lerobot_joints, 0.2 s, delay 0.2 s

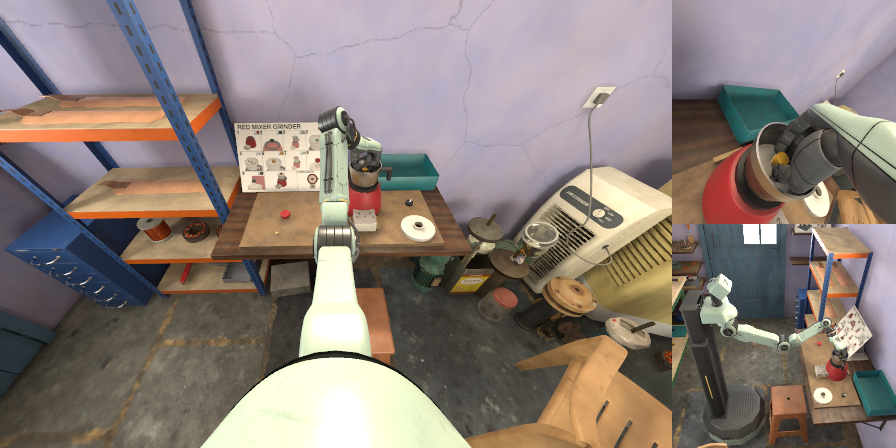R joints 0 61 67 -36 -98 42, 847 -109 200, 8 -10 -99, 55 -83 13, 17, tips 19 38 148, 31 74 150, 8 74 150, -14 51 68. Torso joints 464. Base. Head 0 46. Camera 111 0 665, 69 0 -72, 0 -100 0
{"j1.pos": -0.4, "j2.pos": 60.6, "j3.pos": 67.4, "j4.pos": -35.8, "j5.pos": -97.8, "j6.pos": 42.4, "grip.pos": 15, "thumb_x.pos": 19.2, "thumb_y.pos": 37.6, "thumb_z.pos": 148.0, "index_x.pos": 30.7, "index_y.pos": 74.0, "index_z.pos": 149.8, "middle_x.pos": 8.3, "middle_y.pos": 74.4, "middle_z.pos": 149.5, "ring_x.pos": -13.5, "ring_y.pos": 50.6, "ring_z.pos": 68.4, "t1.pos": 463.6, "forward.pos": 0.0, "left.pos": 0.0, "turn_left.pos": 0.0, "pan.pos": -0.1, "tilt.pos": 46.0}

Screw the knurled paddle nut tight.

{"j1.pos": -1.7, "j2.pos": 63.5, "j3.pos": 60.8, "j4.pos": -40.5, "j5.pos": -99.8, "j6.pos": 50.5, "grip.pos": 19, "thumb_x.pos": 18.9, "thumb_y.pos": 35.4, "thumb_z.pos": 148.1, "index_x.pos": 30.8, "index_y.pos": 76.4, "index_z.pos": 150.0, "middle_x.pos": 8.3, "middle_y.pos": 76.8, "middle_z.pos": 149.9, "ring_x.pos": -13.6, "ring_y.pos": 49.6, "ring_z.pos": 69.5, "t1.pos": 463.6, "forward.pos": 0.0, "left.pos": 0.0, "turn_left.pos": 0.0, "pan.pos": -0.2, "tilt.pos": 46.0}
